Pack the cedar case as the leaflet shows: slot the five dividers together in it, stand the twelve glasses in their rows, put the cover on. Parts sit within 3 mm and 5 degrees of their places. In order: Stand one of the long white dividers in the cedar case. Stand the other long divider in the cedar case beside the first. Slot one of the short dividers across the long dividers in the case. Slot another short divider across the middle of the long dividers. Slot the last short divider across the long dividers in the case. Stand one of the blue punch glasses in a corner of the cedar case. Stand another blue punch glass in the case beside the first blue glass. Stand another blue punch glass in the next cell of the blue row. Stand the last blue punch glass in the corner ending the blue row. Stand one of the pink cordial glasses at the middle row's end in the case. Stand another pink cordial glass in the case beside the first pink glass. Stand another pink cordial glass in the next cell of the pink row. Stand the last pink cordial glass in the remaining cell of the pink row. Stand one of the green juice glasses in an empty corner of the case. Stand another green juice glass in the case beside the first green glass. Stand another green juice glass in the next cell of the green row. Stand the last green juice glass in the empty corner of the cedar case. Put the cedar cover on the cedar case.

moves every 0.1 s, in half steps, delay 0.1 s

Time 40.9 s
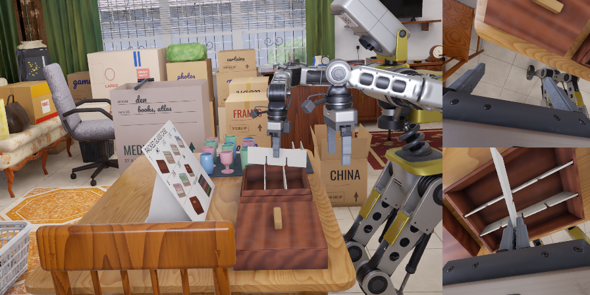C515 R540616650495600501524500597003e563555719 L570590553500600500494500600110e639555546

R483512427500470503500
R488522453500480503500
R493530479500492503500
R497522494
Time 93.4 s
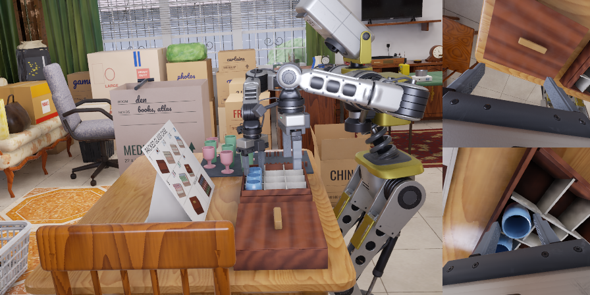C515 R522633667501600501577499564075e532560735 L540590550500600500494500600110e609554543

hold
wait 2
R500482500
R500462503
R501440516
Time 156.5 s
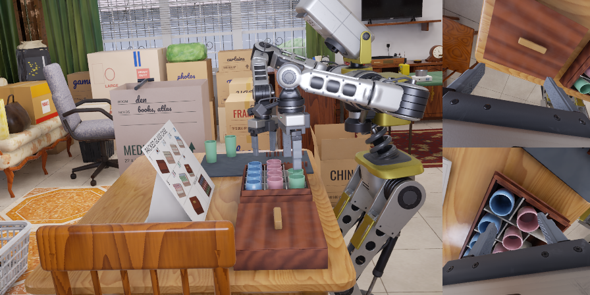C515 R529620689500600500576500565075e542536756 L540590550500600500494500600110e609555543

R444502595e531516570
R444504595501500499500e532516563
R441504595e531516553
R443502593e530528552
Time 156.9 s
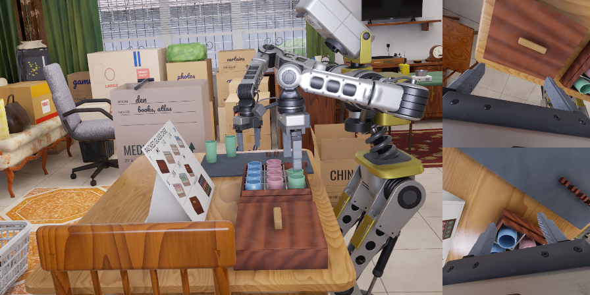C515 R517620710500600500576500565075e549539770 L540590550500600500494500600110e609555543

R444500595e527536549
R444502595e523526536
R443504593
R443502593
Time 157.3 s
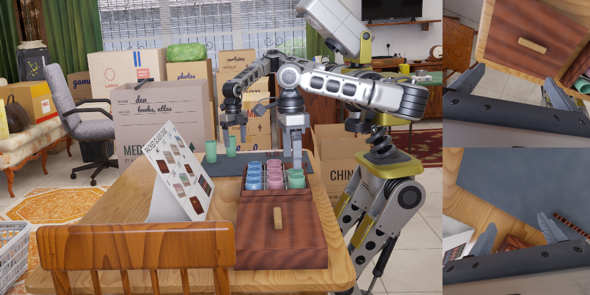C515 R504621731501600500576500565075e554546779 L540590550500600500494500600110e609555543

R443502593
R443502593
R443502593
R445502591
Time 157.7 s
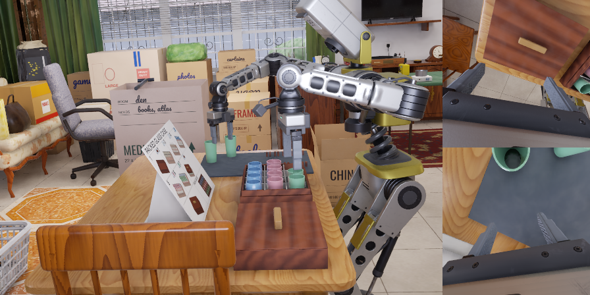C515 R491621751501600500576500565075e555549780 L540590550500600500494500600110e609555543

R450502584
R460502563
R475502540
R485500519e490500490
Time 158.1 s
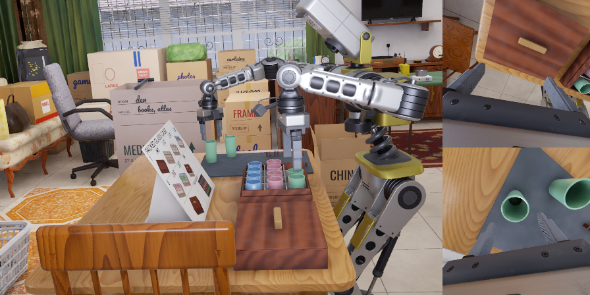C515 R482622768501600500576499564075e551553777 L540590550500600500494500600110e609555543

Re497494494
hold
hold
R501512501
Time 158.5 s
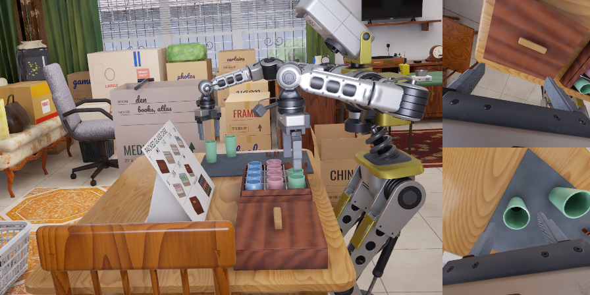C515 R480622769500600500576500565075e551552776 L540590550500600500494500600110e609555543

R501524501
R500536500
R499542501
R501538501499502501500
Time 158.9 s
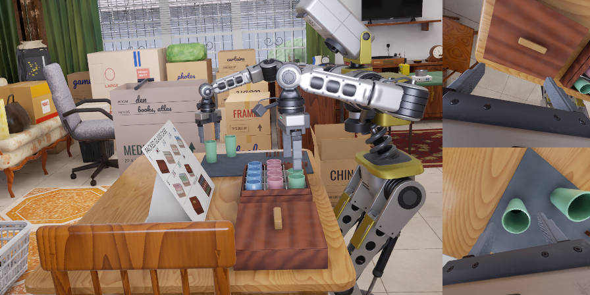C515 R480627769500600500576499565075e550555776 L540590550500600500494500600110e609555543

R500526500
R500514500500500500500
hold
hold
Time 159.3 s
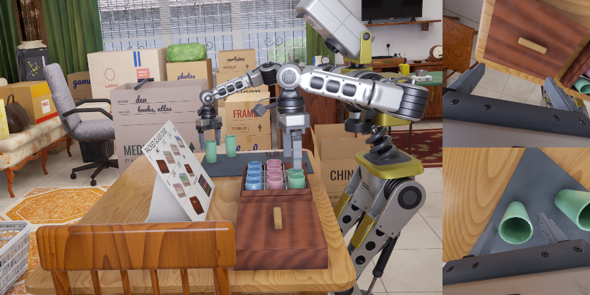C515 R480633769500600500577500564075e549557776 L540590550500600500494500600110e609555543

R500498500500500500468
hold
hold
hold
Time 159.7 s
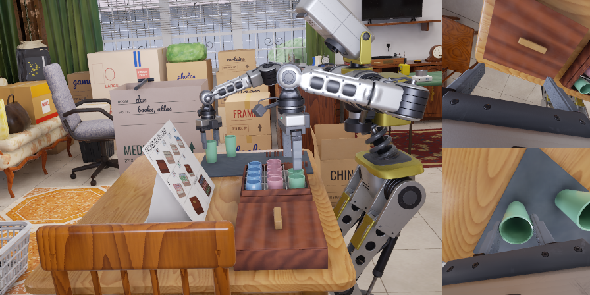C515 R480632769500600500577500564052e549557776 L540590550500600500494500600110e609555543

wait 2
R500480500
R500454500
R500424500
R503408497
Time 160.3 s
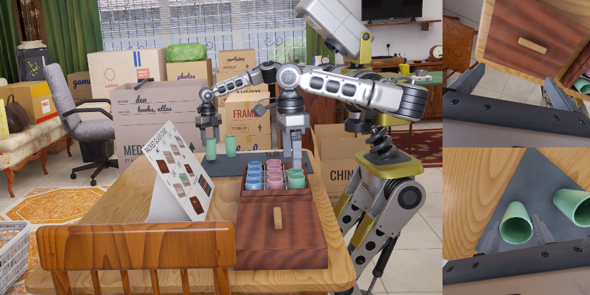C515 R480626769500600500577500564052e551553777 L540590550500600500494500600110e609555543

R515406481
R529418458e524454513
R545448435
R559480419
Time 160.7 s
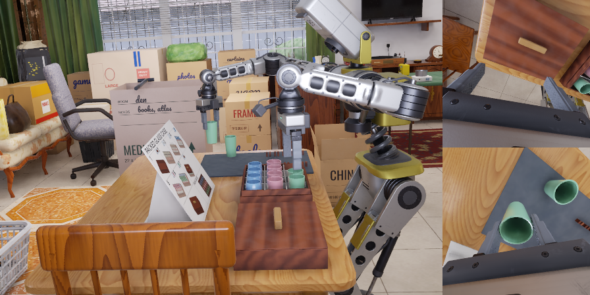C515 R485607763499600500577500564052e556544780 L540590550500600500494500600110e609554543

R563498412
R563500410
R563500410
R564500408e502486496
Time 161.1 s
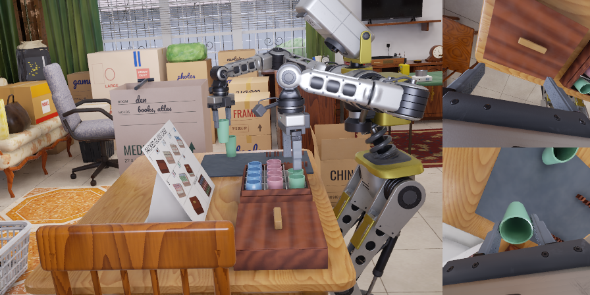C515 R499606744499600500577500564052e560542783 L540590550500600500494500600110e609554543

R564500408e495482489
R563500410e489482483
R564500411e484480477
R564500411e478482471
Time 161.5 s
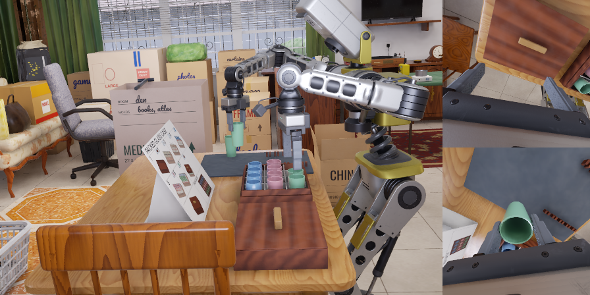C515 R513606724500600500577500564052e557538779 L540590550500600500494500600110e609555543

R563500410e473478463
R563500410e469476453
R563500410e467474445
R563500410e466476436
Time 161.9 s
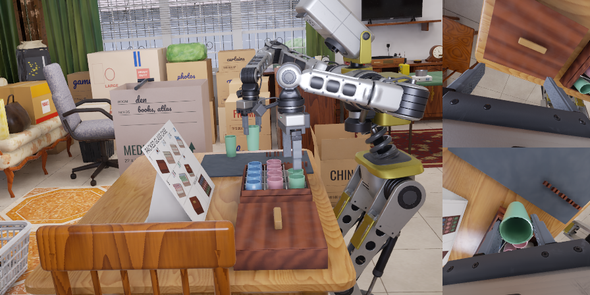C515 R527606704500600500577500564052e551533768 L540590550500600500494500600110e609554543

R564500411e468476428
R564498411e469476421
R563498410e472476413
R562500411e477480406
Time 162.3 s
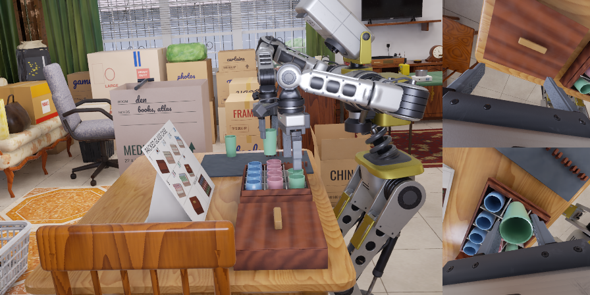C515 R542606685500600500577500564052e544527750 L540590550500600500494500600110e609555543

R560500415e482482406
R554500421e489486411
R541502442
R525506462
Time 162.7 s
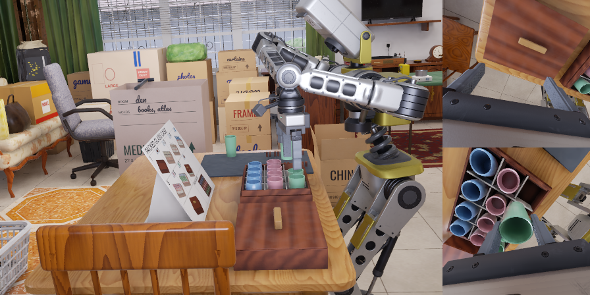C515 R555606667500600500577500564052e542524731 L540590550500600500494500600110e609554543

R512504480
hold
hold
hold
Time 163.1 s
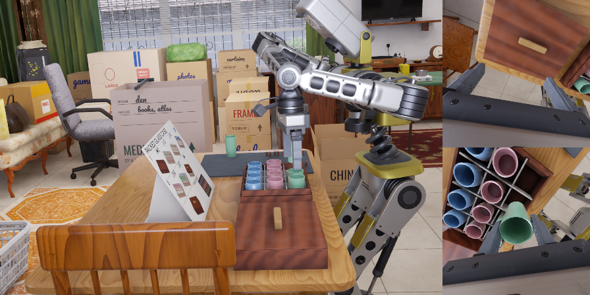C515 R557607663500600500577500564052e541524728 L540590550500600500494500600110e609554543

hold
R500516503
R500532503
R500550500
R499564501
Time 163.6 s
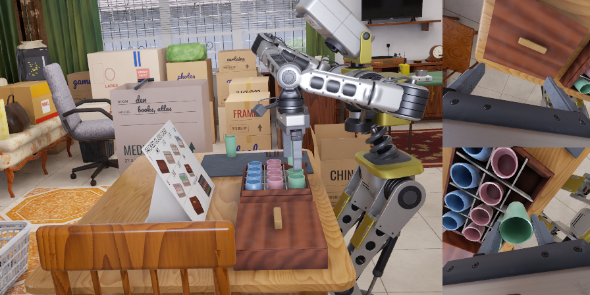C515 R557612664500600500577500564052e540527727 L540590550500600500494500600110e609554543

R499570501
R500566500500498500500
R500552500e492524480
R499538501e496516484
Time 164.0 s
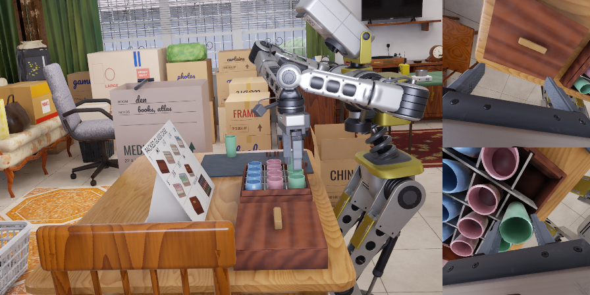C515 R557627664500600500576500565052e537535722 L540590550500600500494500600110e609555543

R499528501e496512490
R500520500500500500524
R500510500
R500504500
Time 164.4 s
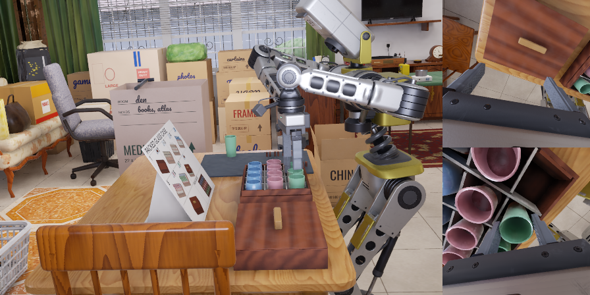C515 R557632664500600500576500565076e536537720 L540590550500600500494500600110e609554543

hold
hold
hold
R500480500
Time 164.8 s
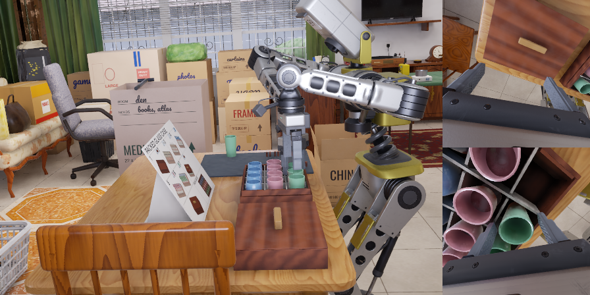C515 R557633664500600500576500565076e536537720 L540590550500600500494500600110e609554543

R499458501
R493438515
R486432535
R474456563
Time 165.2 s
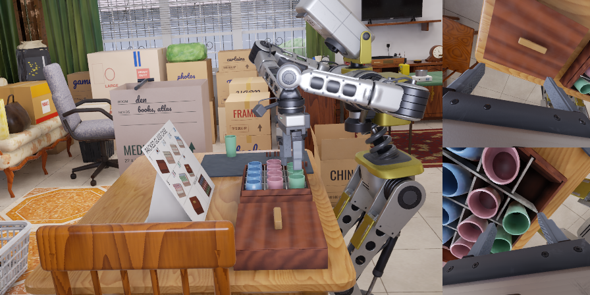C515 R555620668500600500576500565076e538530729 L540590550500600500494500600110e609554543

R465486585
R459500597e522502604
R459502597e529504603
R458502595e536510601
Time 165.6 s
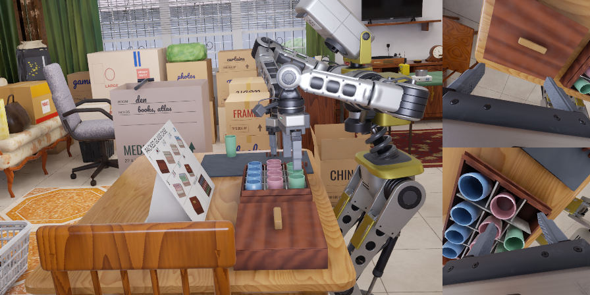C515 R546619688500600500576500565076e543530752 L540590550500600500494500600110e609555543

R458504595e541516599
R459504597e547532599
R459502597e550548596
R459502597e554558589
